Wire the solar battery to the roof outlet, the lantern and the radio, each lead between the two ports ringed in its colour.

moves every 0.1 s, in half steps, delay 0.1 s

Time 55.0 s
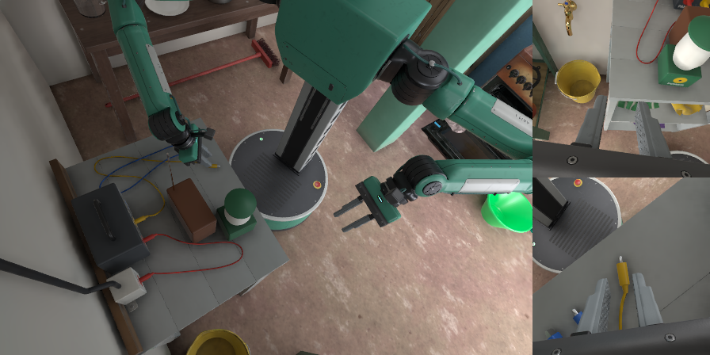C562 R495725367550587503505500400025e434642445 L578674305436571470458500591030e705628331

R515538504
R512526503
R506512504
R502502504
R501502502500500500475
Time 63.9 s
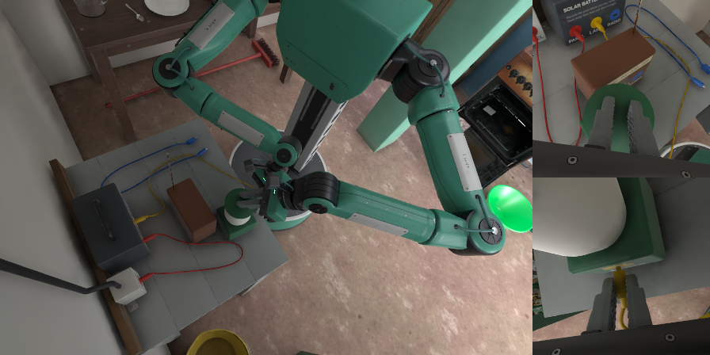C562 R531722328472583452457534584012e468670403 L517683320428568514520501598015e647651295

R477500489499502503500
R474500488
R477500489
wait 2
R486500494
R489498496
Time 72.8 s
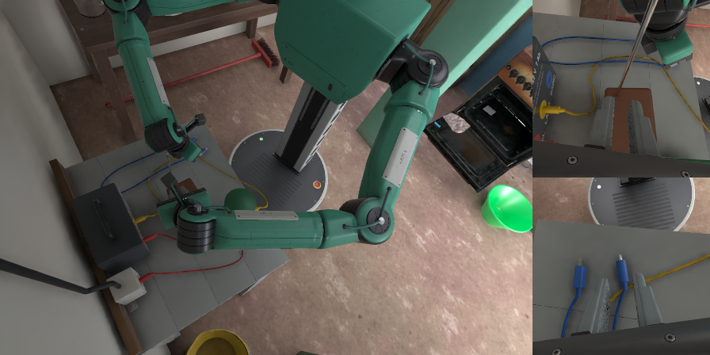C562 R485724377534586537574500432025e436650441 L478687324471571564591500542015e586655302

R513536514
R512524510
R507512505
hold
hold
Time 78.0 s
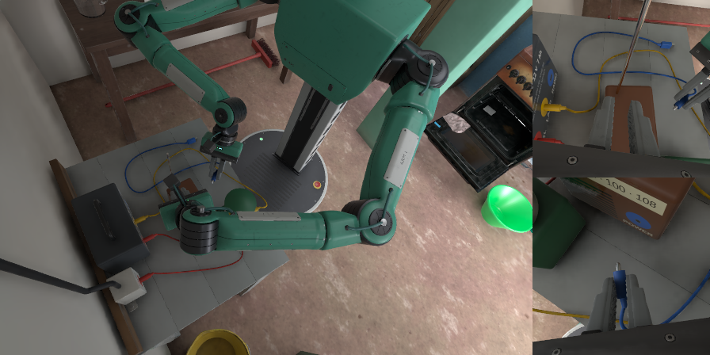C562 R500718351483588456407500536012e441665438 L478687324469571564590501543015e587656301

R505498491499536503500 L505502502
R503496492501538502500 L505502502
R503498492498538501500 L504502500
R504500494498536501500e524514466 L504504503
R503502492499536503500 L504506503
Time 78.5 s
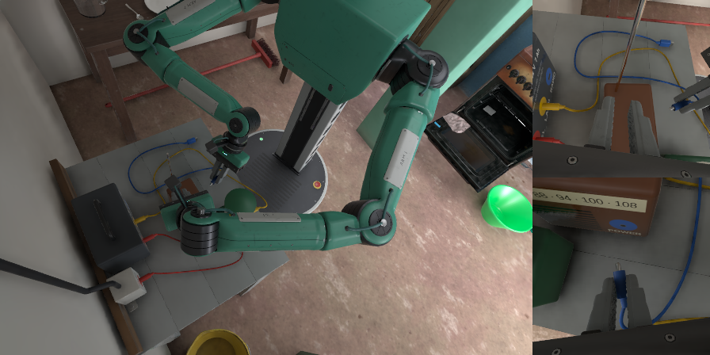C562 R500718348469588463423500564012e446669430 L479688323470570564591501542015e588656301

R498504487499534503500e521498461 L505510502
R496506487498530501500e514484464 L505512502499500498500
R496504493498518501500e507486479 L504508503
hold
R499498503
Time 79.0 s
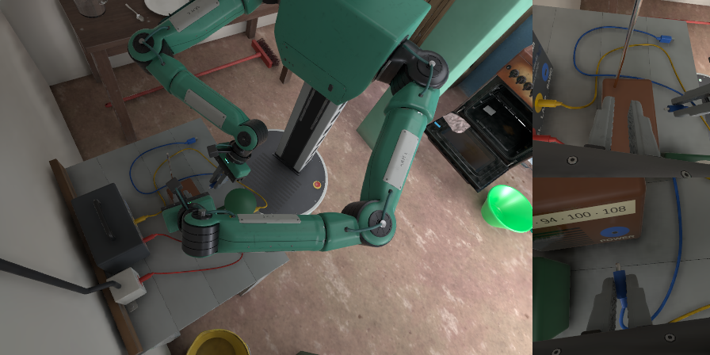C562 R500719345460587471441500581012e451669421 L480691323470571564591500542015e588657301

R499496503500500500500
hold
hold
R492510493500504500500 L501512502
R482520486498506501500 L501524502
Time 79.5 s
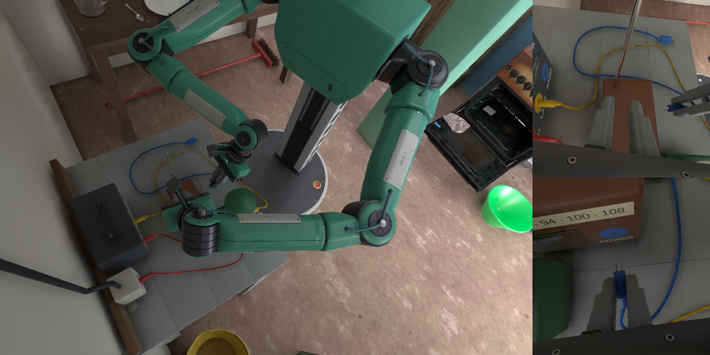C562 R499720345459587472442500582012e451669421 L480692324470571564591500542015e588658302

R486514489 L501520502
R496504497
hold
hold
R495496498500502500500 L501508502
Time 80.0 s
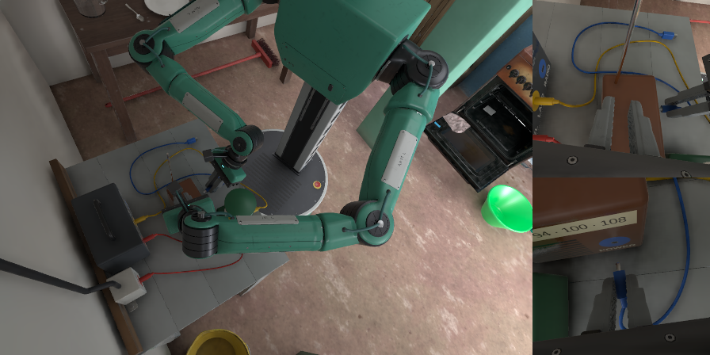C562 R497722343459586471443500583012e451670422 L479695324470571564591500542015e588659302

R488496493 L501520502
R487498491 L501524502
R490498494 L501520502
R495498498500500500500 L502520504
L504520503
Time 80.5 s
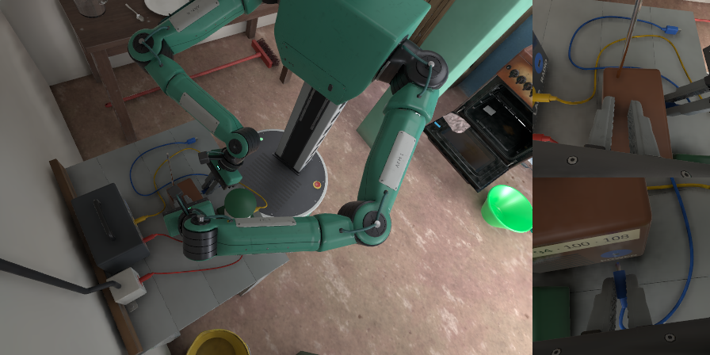C562 R494722341458587472444500583012e451669422 L479701324470571564591500542015e588662303

L503520501
L503526501
L503528501
R499500498
hold
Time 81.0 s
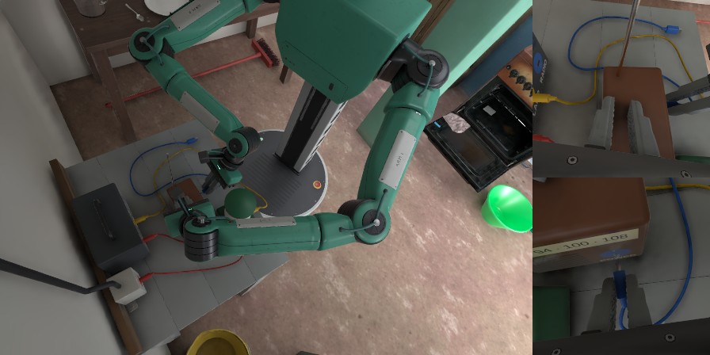C562 R494722341458586472444500583012e451669422 L479701324469570565591501542015e588663303

hold
hold
hold
R497498499
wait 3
L504532503
L504534503
L504536503
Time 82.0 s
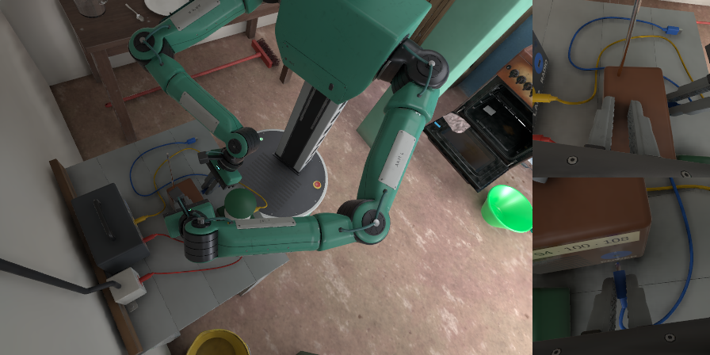C562 R494722341458586472444500583012e451669422 L479701323469569565591501542015e588663303

L504538503
L504540503
L504542503
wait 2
R496502497
R493502495
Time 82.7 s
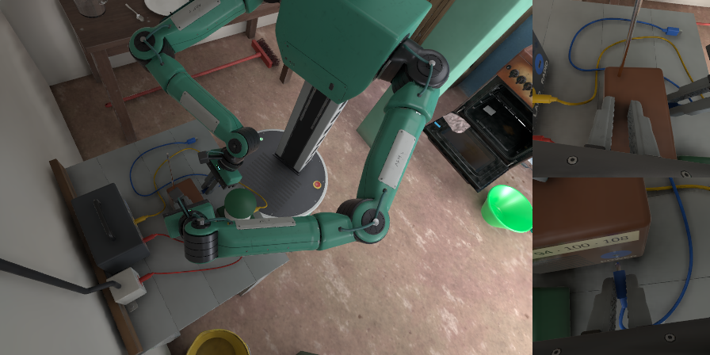C562 R494722341458586472444500583012e451669422 L479701323469569565591501542015e587663304

R492502493502502499500
R492500493
R490500494
R488500495
R490500494
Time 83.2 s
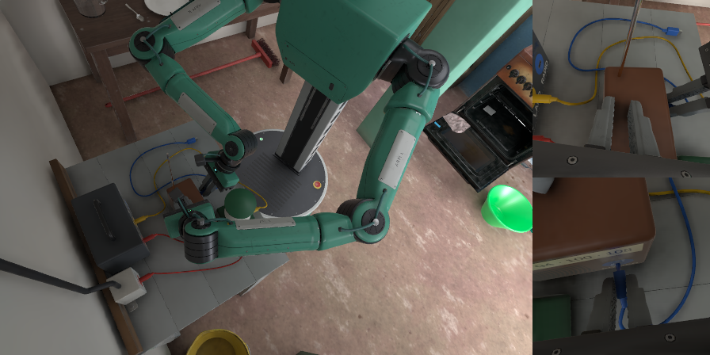C562 R492722339459587473445500583012e451669422 L479701323469569565591501542015e587663304

R489500492
R487500491
R485500492
R484500490
R481500489
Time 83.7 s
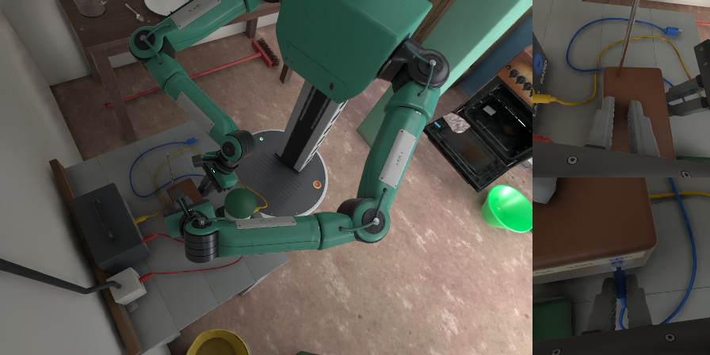C562 R491722339459588474445499583012e451668422 L479701324469569565591501542015e587663304

R480500487
R480500487
R481500489
hold
hold
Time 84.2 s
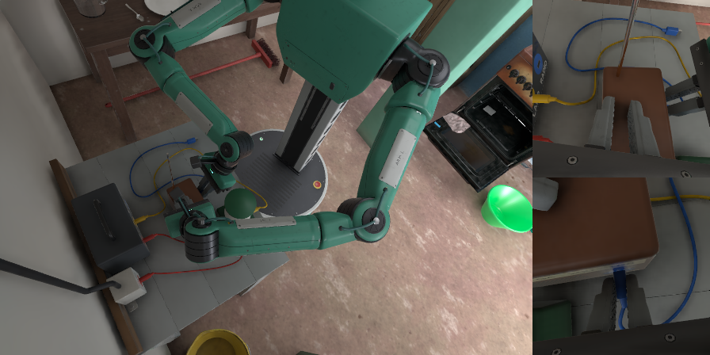C562 R490722338460588474445499583012e451668422 L479701324469569565591501542015e587663304

R487500491
R493500495
R497500499
R501500502
R503500501
hold
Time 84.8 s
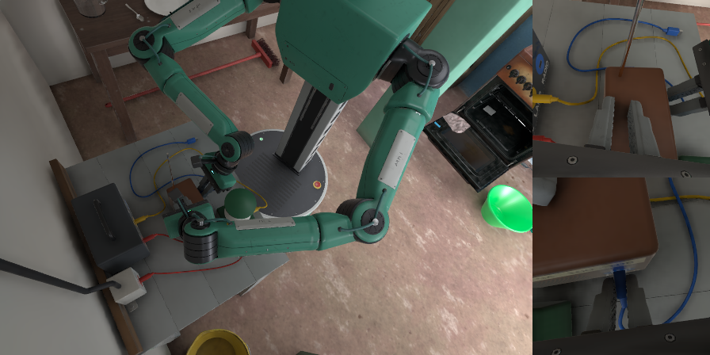C562 R490722338458587473445500584012e451669422 L479701323469569566591501542015e587663304

hold
R500500500 L505532502
R499500498500498500513 L504520503
L501508502
R500496500 L501494502
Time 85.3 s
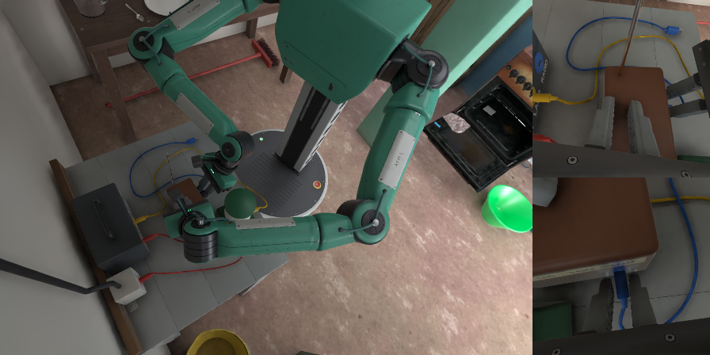C562 R490722338458587473445499583025e451668422 L479701323469570565591501542015e587663304

R506476508 L502478504496498497500
R512452516498496501500 L504466507497494499500
R507432528497490504500 L511470517495486498500
R495420536496482506500e468452525 L517480530494476496500
R482422540497478508500e459446540 L519488540496468495500
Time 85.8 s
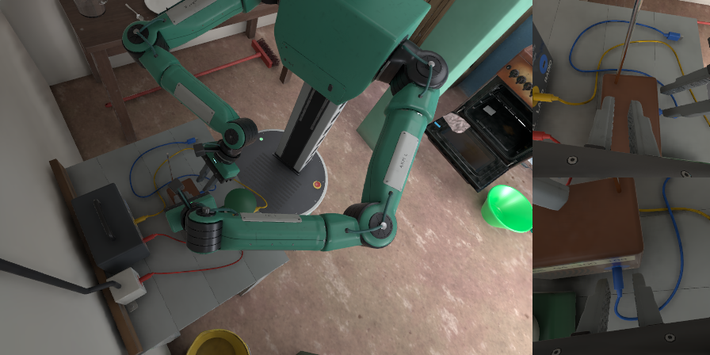C562 R491711342459586469440500580025e448664423 L480695325466573560587500549015e590660301

R472430543498476505500 L519494544495464494500
R467436543497476504500 L520498546495464494500
R466440544497478504500 L520500550495464494500
R466446544497480504500 L518500551495464494500
R465450546497482504503 L518498551496464493503
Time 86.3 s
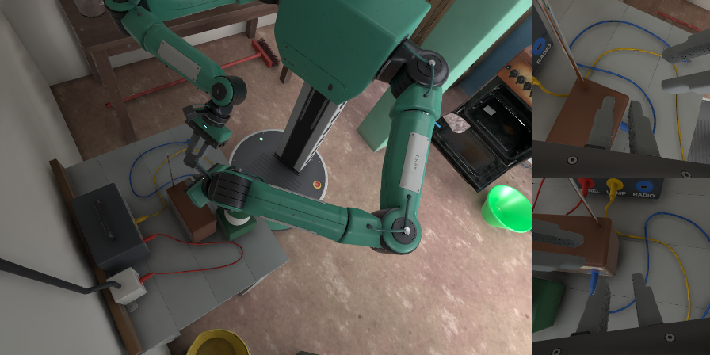C562 R482692353463583458424499565025e437651439 L485695338453578542565499576015e602656297

R463456547497484504500 L517500554498464492500
R463460547496486502500e481468583 L516500555498464492500
R463466547498486501500 L514502556498464492500
R463470547498486501500 L512502556497464490500
R463474547498486501500 L510504557497464490500e456490510
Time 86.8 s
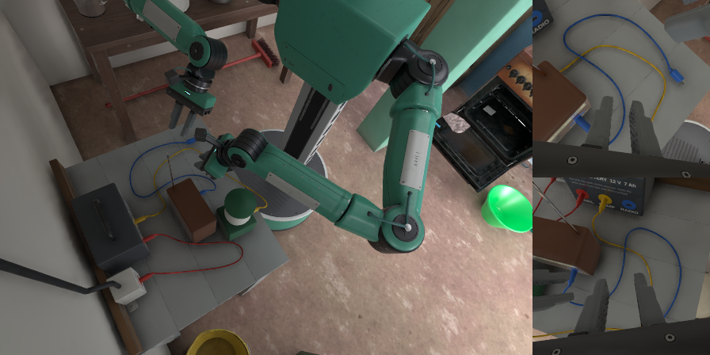C562 R472681366468581450415499552028e430643462 L489695353448582523536497593018e601652296

R461480548496486502500 L508506558497464490504e446498517
R463484547496486500500 L508508556497464490500e442506522
R465486546497486499500 L506510557499464489505
R467490545497488499500 L503512556499464489500
R469494542496488500503 L502512555499464489500
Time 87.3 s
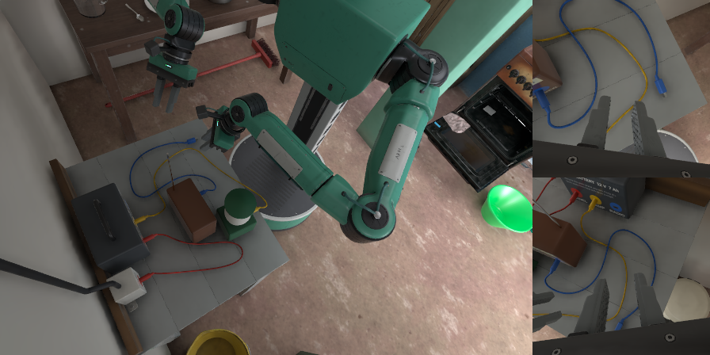C562 R461676379476579444408500540028e431639490 L490697369451587503502497600023e585652301

R472496543496488500500 L502514555500464491500
R475498544496490500500 L500514555500464491500
R478500542496492500500 L497514553500464491503
R481502543496494500500 L494518552502464490500
R484502545494494501500 L492522553502464490500
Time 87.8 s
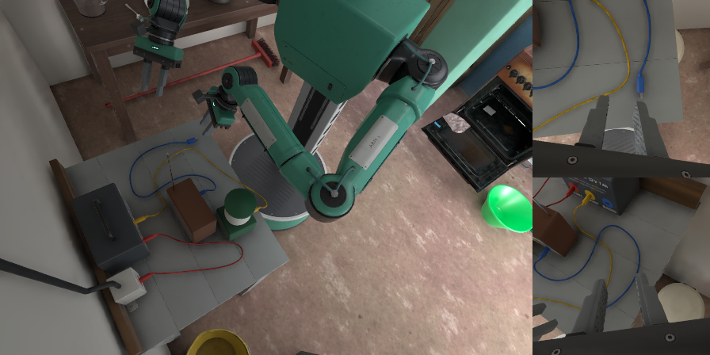C562 R452676393482576438405502531031e440636517 L489702385463592487464498593026e563658317

R490498552495494503500 L491526549503466492500
R497492566494494505500 L490538538502470495500
R506486571492496506500 L492548524500478496500
R513484558494498505500 L495546512499488498500
R517488539496498502500 L495536498
